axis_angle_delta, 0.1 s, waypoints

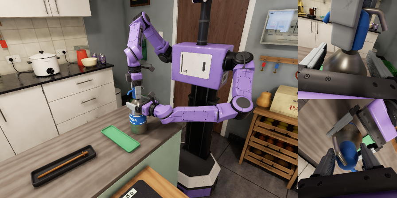R 512 -142 237, 0 0 -100, 51 86 0, 60. L 512 -152 189, -5 -100 0, -100 5 1, 94. Base. Camera 1056 402 588, -68 -58 -45, -63 77 -3

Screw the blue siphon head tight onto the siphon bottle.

right position: 0.0 0.1 2.2; rotation: -0.06 -0.28 0.96 0.3
left position: 0.0 0.1 0.0; rotation: 0.54 -0.15 0.83 0.4
base: 0.0 0.0 0.0
